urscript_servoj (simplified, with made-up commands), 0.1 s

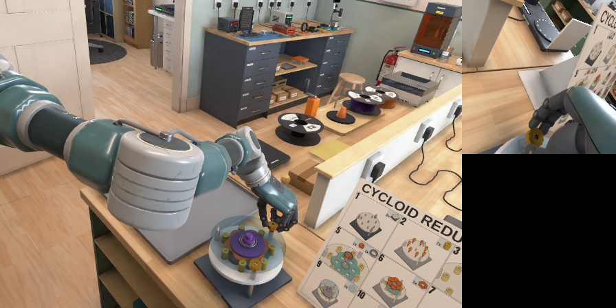R joints 97 79 -116 104 -133 68 -87, 500 -460 122, 0 0 -100, 61 -80 0, 18, tips 15 30 124, 24 63 125, 6 64 126, -10 40 63, -21 39 57. Torso joints 773. Base. Camera -46 -775 659, 65 56 -51, 70 -70 12
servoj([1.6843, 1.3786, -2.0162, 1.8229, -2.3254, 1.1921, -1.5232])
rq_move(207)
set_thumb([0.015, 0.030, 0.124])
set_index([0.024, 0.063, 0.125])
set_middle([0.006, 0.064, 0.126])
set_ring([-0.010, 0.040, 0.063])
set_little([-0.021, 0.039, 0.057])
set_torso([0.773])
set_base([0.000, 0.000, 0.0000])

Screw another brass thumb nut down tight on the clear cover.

servoj([1.6345, 1.2128, -1.9608, 1.6914, -2.1891, 1.5172, -1.0886])
rq_move(246)
set_thumb([0.016, 0.046, 0.120])
set_index([0.023, 0.056, 0.123])
set_middle([0.006, 0.054, 0.122])
set_ring([-0.010, 0.040, 0.061])
set_little([-0.020, 0.040, 0.054])
set_base([0.000, 0.000, 0.0002])
